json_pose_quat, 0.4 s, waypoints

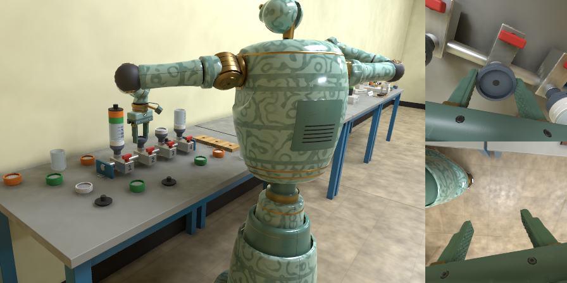R 318 -400 318, 0 0 -100, 74 -68 0, 73. L 391 468 113, 0 0 -100, -64 77 0, 55. Base. Camera -957 713 542, 88 -38 -30, -38 -92 5
{"right": {"position": [0.318, -0.400, 0.318], "rotation": [0.000, -0.915, -0.403, 0.002], "gripper": 0.073}, "left": {"position": [0.391, 0.468, 0.113], "rotation": [0.001, 0.342, -0.940, 0.000], "gripper": 0.055}, "base": [0.000, 0.000, 0.000]}

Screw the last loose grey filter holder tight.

{"left": {"position": [0.392, 0.468, 0.113], "rotation": [0.002, 0.196, -0.981, 0.000], "gripper": 0.050}}
